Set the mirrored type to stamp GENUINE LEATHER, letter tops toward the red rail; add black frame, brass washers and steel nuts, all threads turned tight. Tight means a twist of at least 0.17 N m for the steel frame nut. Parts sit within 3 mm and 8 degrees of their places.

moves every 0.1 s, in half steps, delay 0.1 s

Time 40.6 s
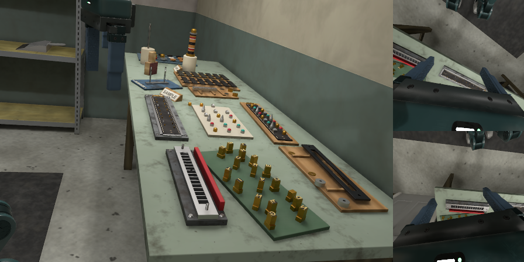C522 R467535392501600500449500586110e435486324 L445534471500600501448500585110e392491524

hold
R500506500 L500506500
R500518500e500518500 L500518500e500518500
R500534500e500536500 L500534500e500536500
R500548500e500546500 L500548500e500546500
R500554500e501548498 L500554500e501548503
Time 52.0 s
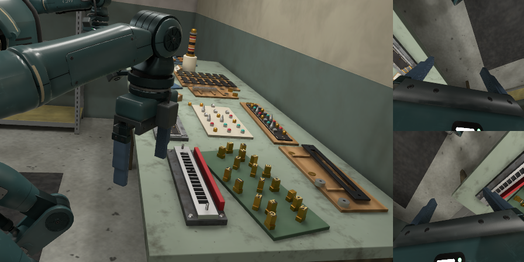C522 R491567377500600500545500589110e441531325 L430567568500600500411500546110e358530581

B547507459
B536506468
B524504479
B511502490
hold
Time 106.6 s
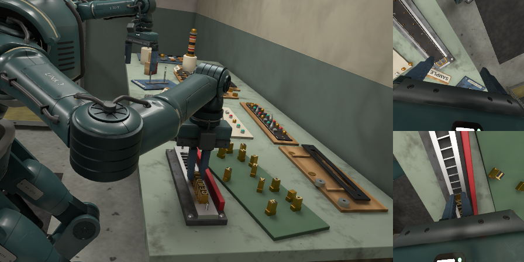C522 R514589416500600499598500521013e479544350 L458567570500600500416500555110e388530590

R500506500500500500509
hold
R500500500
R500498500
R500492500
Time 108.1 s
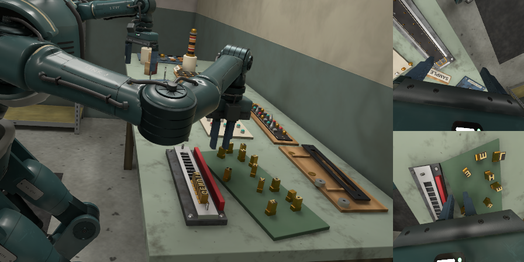C522 R530582452499600499595501533022e497542386 L458567570500600500416500555110e388530590

R544504595501490498500
R531506568
R521506540501496498500
R512506518
R504506506
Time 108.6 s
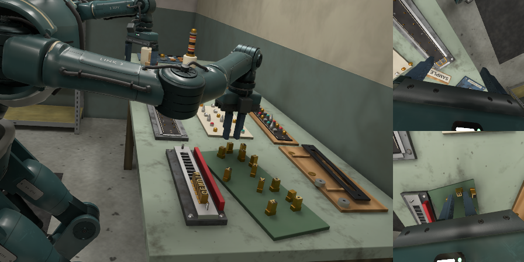C522 R538584468499600499593501538022e499540405 L458567570500600500416500555110e388530590

hold
hold
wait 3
R500502500
R498504499
R498510499
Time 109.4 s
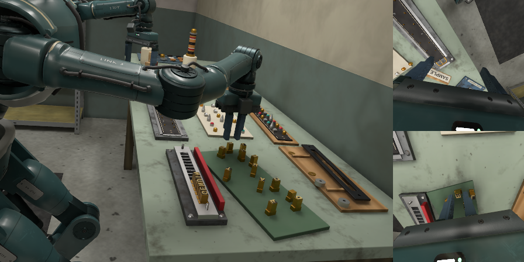C522 R537584468500600500593500538022e499540405 L458567570500600500416500555110e388530590

R498516499
R498522499500498500500
R500524500
R501520498
R500514500
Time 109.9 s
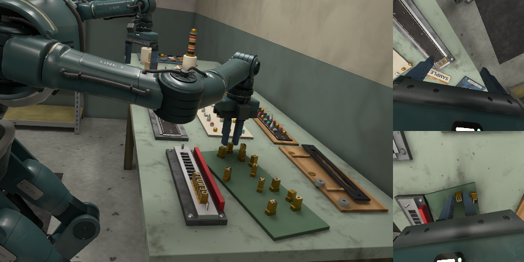C522 R537589468500600499592500538022e499543404 L458567570500600500416500555110e388530590

R500506500
hold
R500500500503500499486
hold
R500500500500500500500
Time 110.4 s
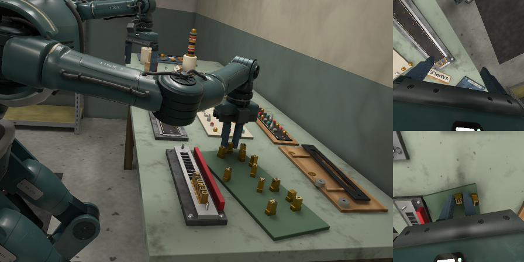C522 R537591468500600500592500538015e498543403 L458567570500600500416500555110e388530590

hold
hold
hold
R500488500
R501476498
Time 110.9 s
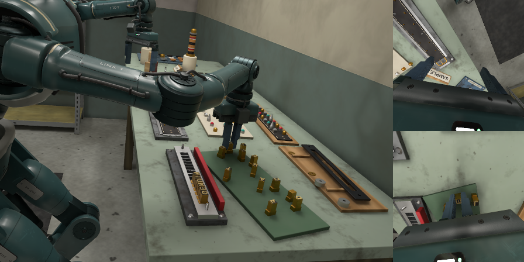C522 R537590468500600500592500538013e499543404 L458567570500600500416500555110e388530590

R497462490500502500500
R489454479
R476458456500504500500
R465468430500508500500
R454484404499510502500
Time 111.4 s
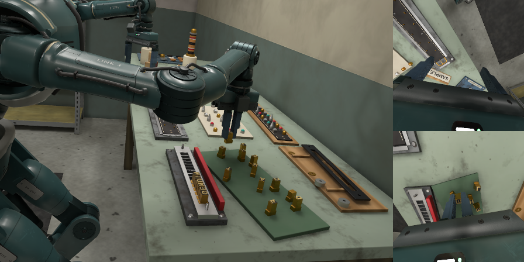C522 R533580459501600500594499535013e499540393 L458567570500600500416500555110e388530590

R446496391499512502500
R440502384501512503500
R440502384501512503500
R447502393499512502500
R454504409499510502500
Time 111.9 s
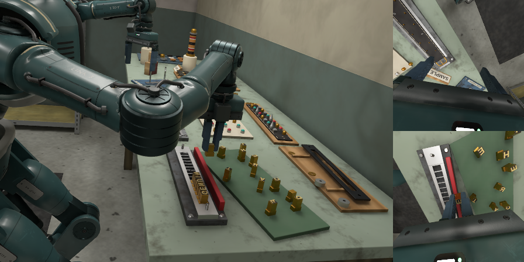C522 R518579429501600501597499525013e488542362 L458567570500600500416500555110e388530590

R465506435499506502500
R479506460499504502500
R492504482
R498504495
hold
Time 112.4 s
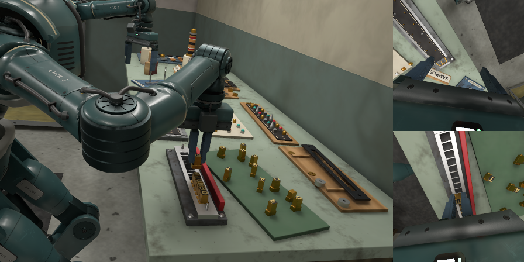C522 R513581419500600501598500521013e482542353 L458567570500600500416500555110e388530590

hold
R500500500
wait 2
R500504500
R500510500498500499500
R500518500
R499522502
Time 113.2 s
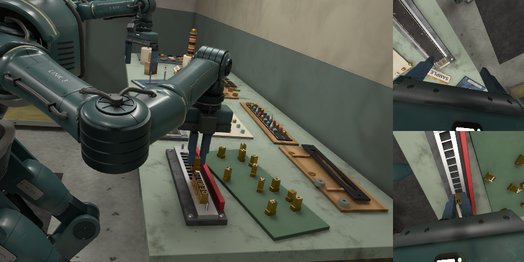C522 R513582420500600500598500522013e481542353 L458567570500600500416500555110e388530590

R499522502
R499518502
R500514500
R499512497
R499510497
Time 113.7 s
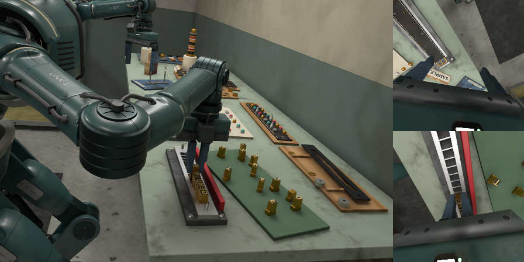C522 R513587420500600500598500522013e481544353 L458567570500600500416500555110e388530590

R500508500
hold
hold
hold
R500502500
R500506500500500500510
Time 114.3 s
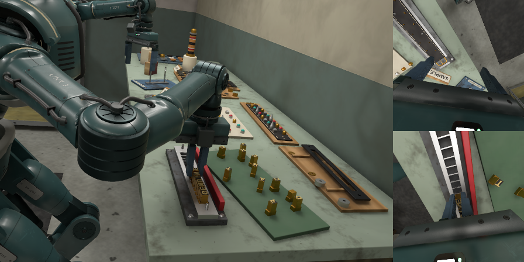C522 R513589420500600500598500522013e481545353 L458567570500600500416500555110e388530590

R500506500500500500509
hold
hold
R500498500
R500492500
R503482499
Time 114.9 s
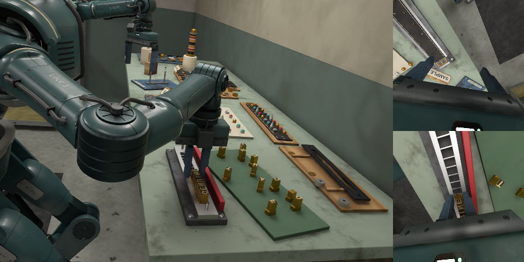C522 R513589420500600500598500522022e481545353 L458567570500600500416500555110e388530590

R512472498500498500500
R527468498500494500500
R555474496500490500500
R585482492500484500500
R607492490500478500500
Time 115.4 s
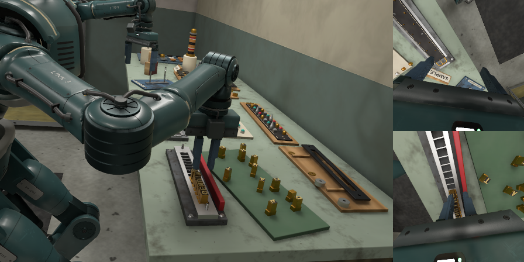C522 R522583419500600500596500527022e484542357 L458567570500600500416500555110e388530590

R623500488500474500500
R625504489498474499500
R627504488499474497500
R616504490499476497500
R601506490499480497500
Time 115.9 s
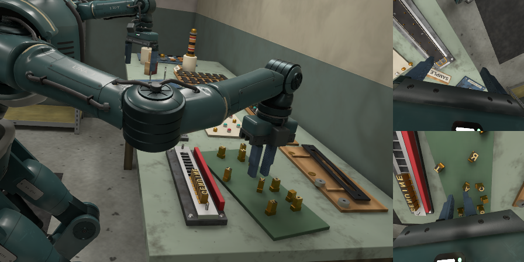C522 R554582416499600500588501548022e495539375 L458567570500600500416500555110e388530590

R569506493499486497500
R543506495499492497500
R520504497501496498500
R507504498
hold
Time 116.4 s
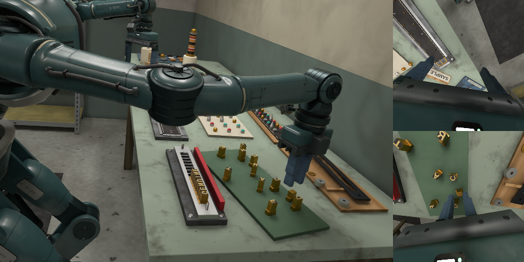C522 R567584415499600500583500556022e498536386 L458567570500600500416500555110e388530590

hold
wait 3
R500502500
R499504502
R499512502
R501518503
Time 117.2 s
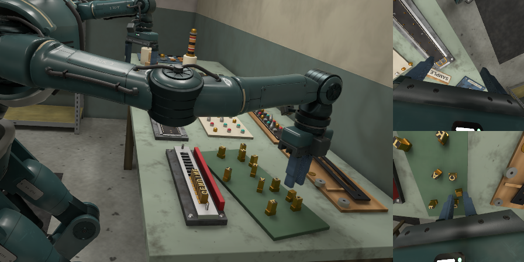C522 R567585415500600500583500556022e498537386 L458567570500600500416500555110e388530590

R501524503
R499526502
R500522500
R501514498
R500506500
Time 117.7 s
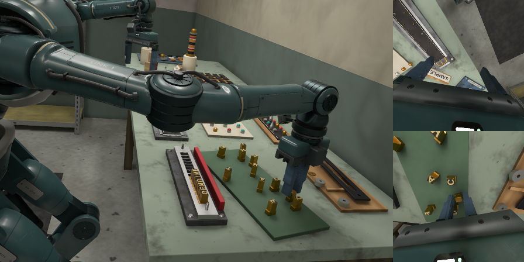C522 R567590415500600500583500556022e498540387 L458567570500600500416500555110e388530590

hold
R500500500500500500486
hold
hold
hold
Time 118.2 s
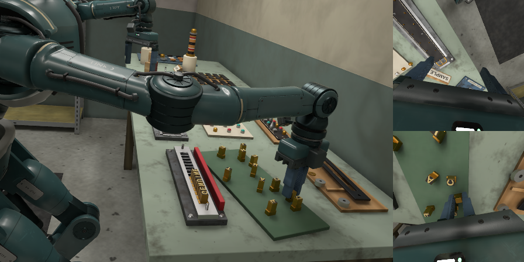C522 R567591415500600500583500556014e498540387 L458567570500600500416500555110e388530590

hold
hold
R500488500
R497476501
R488462502500502500500
R477454504500506500500
